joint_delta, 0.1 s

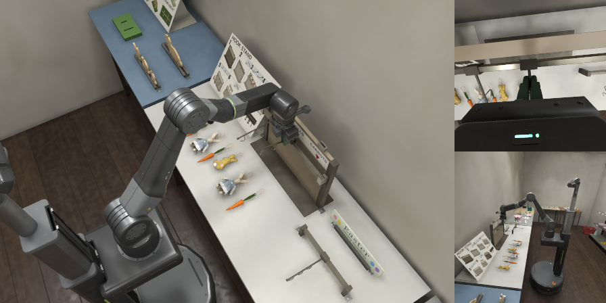R joints -9 48 60 -1 66 9, 701 29 270, 10 0 -99, 0 -100 0, 5. Torso joints 505. Base. Camera 141 -625 1456, 24 51 -83, 87 -49 -4

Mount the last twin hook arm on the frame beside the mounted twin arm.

R497481553489420509495 B500500500
